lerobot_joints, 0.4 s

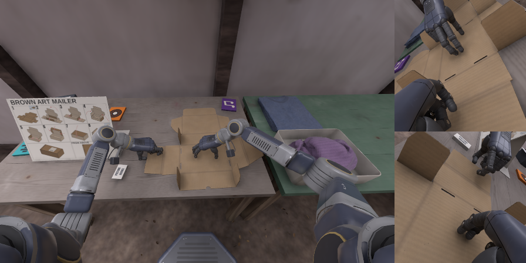R joints 35 60 -87 76 89 -59 -51, 490 -41 17, 1 2 -100, 11 99 2, 86, tips 16 -4 124, 24 96 125, 5 98 125, -10 40 66, -21 39 60. L joints 55 37 -54 77 73 -87 -73, 482 220 17, 4 -13 -99, -27 95 -14, 33, tips 15 -13 109, 16 -77 107, 6 -43 74, -10 -40 66, -21 -39 59. Torso joints 563. Base. Head 0 48. Camera 107 3 623, 67 0 -74, 0 -100 0
{"right_j1.pos": 34.8, "right_j2.pos": 59.9, "right_j3.pos": -86.7, "right_j4.pos": 76.4, "right_j5.pos": 88.7, "right_j6.pos": -59.1, "right_j7.pos": -51.3, "right_grip.pos": 90, "right_thumb_x.pos": 15.9, "right_thumb_y.pos": -4.1, "right_thumb_z.pos": 124.4, "right_index_x.pos": 24.1, "right_index_y.pos": 96.5, "right_index_z.pos": 125.2, "right_middle_x.pos": 5.4, "right_middle_y.pos": 97.6, "right_middle_z.pos": 125.5, "right_ring_x.pos": -9.8, "right_ring_y.pos": 40.2, "right_ring_z.pos": 65.9, "right_little_x.pos": -21.1, "right_little_y.pos": 39.4, "right_little_z.pos": 59.8, "left_j1.pos": 55.0, "left_j2.pos": 37.4, "left_j3.pos": -54.5, "left_j4.pos": 77.5, "left_j5.pos": 73.0, "left_j6.pos": -86.9, "left_j7.pos": -72.5, "left_grip.pos": 34, "left_thumb_x.pos": 14.9, "left_thumb_y.pos": -12.6, "left_thumb_z.pos": 108.8, "left_index_x.pos": 16.0, "left_index_y.pos": -77.2, "left_index_z.pos": 107.5, "left_middle_x.pos": 5.9, "left_middle_y.pos": -43.3, "left_middle_z.pos": 74.2, "left_ring_x.pos": -9.8, "left_ring_y.pos": -40.2, "left_ring_z.pos": 66.4, "left_little_x.pos": -21.0, "left_little_y.pos": -39.4, "left_little_z.pos": 59.5, "t1.pos": 562.6, "forward.pos": 0.0, "left.pos": 0.0, "turn_left.pos": 0.0, "pan.pos": 0.0, "tilt.pos": 48.0}

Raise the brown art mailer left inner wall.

{"right_j1.pos": 33.9, "right_j2.pos": 59.0, "right_j3.pos": -87.5, "right_j4.pos": 74.3, "right_j5.pos": 88.2, "right_j6.pos": -58.8, "right_j7.pos": -51.9, "right_grip.pos": 88, "right_thumb_x.pos": 14.8, "right_thumb_y.pos": 2.3, "right_thumb_z.pos": 125.4, "right_index_x.pos": 23.7, "right_index_y.pos": 96.2, "right_index_z.pos": 125.2, "right_middle_x.pos": 3.9, "right_middle_y.pos": 108.0, "right_middle_z.pos": 126.4, "right_ring_x.pos": -9.9, "right_ring_y.pos": 40.4, "right_ring_z.pos": 65.0, "right_little_x.pos": -21.7, "right_little_y.pos": 39.1, "right_little_z.pos": 59.1, "left_j1.pos": 52.8, "left_j2.pos": 37.4, "left_j3.pos": -51.5, "left_j4.pos": 81.0, "left_j5.pos": 78.0, "left_j6.pos": -87.4, "left_j7.pos": -68.4, "left_grip.pos": 24, "left_thumb_x.pos": 17.1, "left_thumb_y.pos": -21.2, "left_thumb_z.pos": 104.2, "left_index_x.pos": 15.7, "left_index_y.pos": -77.1, "left_index_z.pos": 107.4, "left_middle_x.pos": 6.0, "left_middle_y.pos": -43.0, "left_middle_z.pos": 73.9, "left_ring_x.pos": -9.9, "left_ring_y.pos": -40.2, "left_ring_z.pos": 66.4, "left_little_x.pos": -21.4, "left_little_y.pos": -39.1, "left_little_z.pos": 59.7, "t1.pos": 561.4, "forward.pos": 0.0, "left.pos": 0.0, "turn_left.pos": 0.0, "pan.pos": -0.1, "tilt.pos": 48.0}
